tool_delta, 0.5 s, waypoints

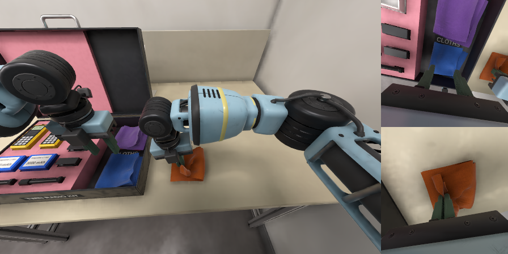R -34 391 220, 19 98 1, 98 -19 8, 3. L -241 300 209, 0 100 1, 100 0 7, 46. Base. Head 0 45. Camera 420, 0 71 71, 100 0 0

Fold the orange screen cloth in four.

R499497494512501502533 B500500500
